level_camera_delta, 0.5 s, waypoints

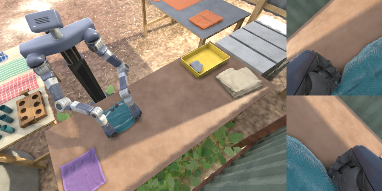R -337 1134 386, -1 100 1, 62 2 -78, 0, tips 14 56 117, 22 52 124, 3 53 124, -13 55 122, -27 55 109. L -172 1132 515, -1 100 2, -58 -2 82, 0, tips 16 -51 120, 22 -58 126, 4 -52 123, -13 -55 122, -28 -57 109. Base. Camera 1959, -8 84 54, 100 9 0

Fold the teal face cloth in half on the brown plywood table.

R503483495497500498519t501475508i500510502m500511502r500509500l500510500 L504484495497500498520t499520505i499495500m500488502r500492500l500490500 B500500500
